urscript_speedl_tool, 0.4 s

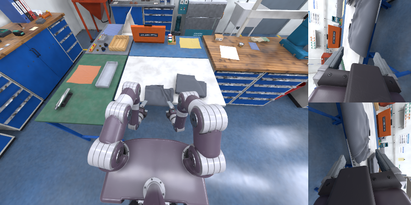R 121 766 451, -23 35 91, 2 -93 37, 94. L -74 766 459, 31 36 88, -2 93 -37, 94. Base. Camera 1633, 0 84 55, 100 0 0

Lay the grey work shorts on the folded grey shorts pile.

speedl(in_tool([-0.009, -0.058, 0.011, -0.38, -0.02, -0.10]), a=5) # right
rq_move(0) # right
speedl(in_tool([-0.004, 0.059, 0.014, 0.37, 0.00, 0.11]), a=5) # left
rq_move(1) # left
set_base([0.000, 0.000, 0.000])
